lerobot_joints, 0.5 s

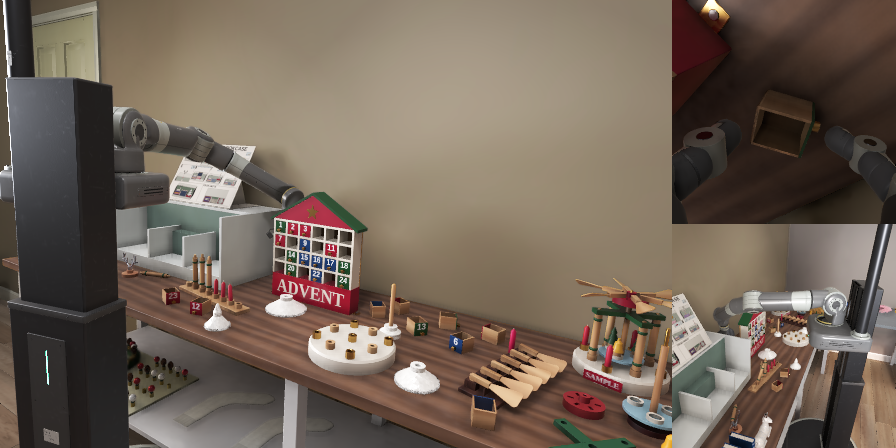R joints -10 90 -59 68 -94 -68 120, 661 -266 67, -8 -14 -99, 86 48 -14, 67, tips 0 -47 176, 30 122 159, 0 44 178, -30 125 157. Torso joints 936. Base. Camera -847 -867 517, 95 28 -16, 29 -96 5
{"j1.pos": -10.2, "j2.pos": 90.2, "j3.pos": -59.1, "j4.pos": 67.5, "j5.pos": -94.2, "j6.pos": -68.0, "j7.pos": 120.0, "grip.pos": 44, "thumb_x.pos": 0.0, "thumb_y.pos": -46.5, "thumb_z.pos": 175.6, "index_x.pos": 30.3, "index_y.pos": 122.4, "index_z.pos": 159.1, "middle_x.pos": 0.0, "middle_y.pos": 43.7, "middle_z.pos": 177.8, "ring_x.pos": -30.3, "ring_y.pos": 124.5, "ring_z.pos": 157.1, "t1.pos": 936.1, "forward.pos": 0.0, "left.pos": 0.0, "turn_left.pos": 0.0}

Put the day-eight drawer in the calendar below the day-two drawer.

{"j1.pos": -8.9, "j2.pos": 93.2, "j3.pos": -58.2, "j4.pos": 64.8, "j5.pos": -93.9, "j6.pos": -66.3, "j7.pos": 120.2, "grip.pos": 42, "thumb_x.pos": 0.0, "thumb_y.pos": -44.7, "thumb_z.pos": 175.6, "index_x.pos": 30.3, "index_y.pos": 125.1, "index_z.pos": 156.4, "middle_x.pos": 0.0, "middle_y.pos": 42.2, "middle_z.pos": 177.7, "ring_x.pos": -30.3, "ring_y.pos": 124.8, "ring_z.pos": 156.7, "t1.pos": 936.2, "forward.pos": 0.0, "left.pos": 0.0, "turn_left.pos": 0.0}
